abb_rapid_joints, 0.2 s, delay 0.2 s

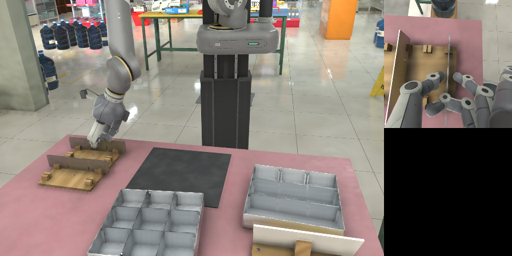R joints 70 59 35 113 93 -57 65, 403 -429 849, -7 -45 -89, -99 16 0, 18, tips 0 -19 176, 30 123 159, 0 22 178, -30 -25 119. Torso joints 866. Camera 1329 -22 1350, -89 -9 -44, -8 100 -4
MoveAbsJ [70.2,59.3,34.7,112.7,92.8,-56.5,64.7], vmax, fine, tool0;
g_MoveTo 18.1;
Set_thumb [0.0,-19.0,175.8];
Set_index [30.3,123.0,158.6];
Set_middle [0.0,22.4,177.7];
Set_ring [-30.3,-25.3,119.4];
Set_torso [866.3];

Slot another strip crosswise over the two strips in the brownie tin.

MoveAbsJ [70.1,59.4,34.6,112.7,92.5,-56.5,64.9], vmax, fine, tool0;
g_MoveTo 12.9;
Set_thumb [0.0,-13.6,174.8];
Set_index [30.3,124.4,157.1];
Set_middle [0.0,16.3,175.8];
Set_ring [-30.3,-25.4,119.4];
